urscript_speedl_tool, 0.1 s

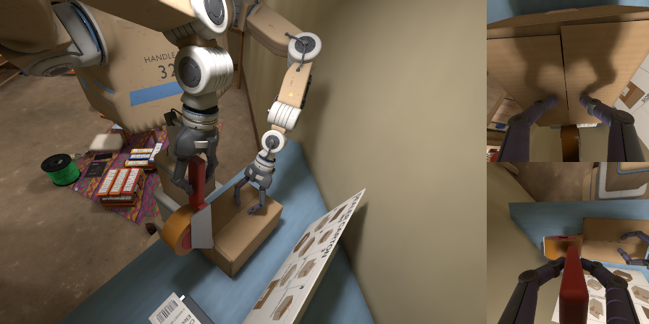R -80 365 291, -13 98 -16, 64 21 74, 15, tips 0 -8 146, 0 23 145. L 44 597 406, -31 88 -36, 74 -1 -67, 32, tips 0 26 145, 0 -23 145. Base. Camera 741, 5 70 71, 100 -7 0

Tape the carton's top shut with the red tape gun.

speedl(in_tool([-0.006, 0.028, 0.001, 0.02, 0.03, -0.01]), a=5) # right
rq_move(255) # right
set_thumb([0.000, 0.000, 0.000]) # right
set_index([0.000, 0.000, 0.000]) # right
speedl(in_tool([0.000, 0.000, 0.000, 0.00, 0.00, 0.00]), a=5) # left
rq_move(179) # left
set_thumb([0.000, 0.000, 0.000]) # left
set_index([0.000, 0.000, 0.000]) # left
set_base([0.000, 0.000, 0.00])
